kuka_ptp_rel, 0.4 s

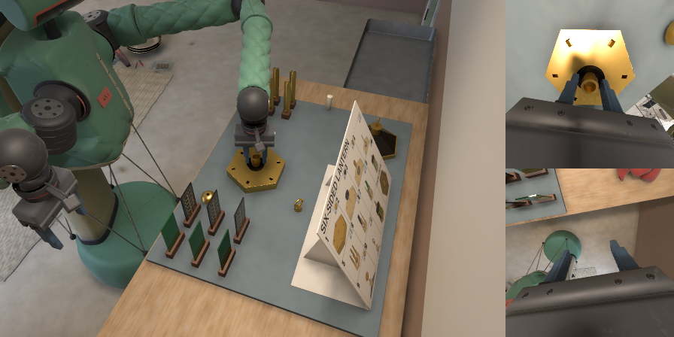R joints 72 126 -43 133 -60 104 -149, 272 -608 273, 0 0 -100, -28 -96 0, 72. L joints 100 6 -94 98 99 -86 -1, 638 -241 73, 0 1 -100, -100 4 0, 40. Torso joints 493. Base. Camera 673 -1023 918, -4 66 -75, 100 2 -3

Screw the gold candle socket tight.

R: PTP_REL {A1 -0.02, A2 -0.02, A3 0.09, A4 -0.03, A5 0.04, A6 0.06, A7 0.03}
L: PTP_REL {A1 2.35, A2 -0.25, A3 -2.43, A4 -0.20, A5 2.43, A6 2.27, A7 45.27}
